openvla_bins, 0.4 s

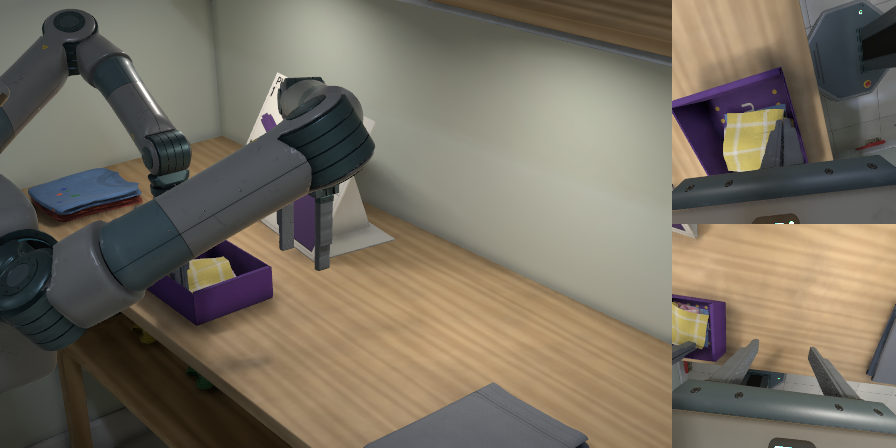R -53 46 1801, -1 93 38, 60 30 -74, 90. L -287 112 2009, 3 91 41, -87 23 -44, 2. Base. Camera 1754, -3 -91 -41

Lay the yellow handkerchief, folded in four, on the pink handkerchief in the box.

128 128 128 128 128 128 179 127 127 129 128 132 130 6 128 128 128
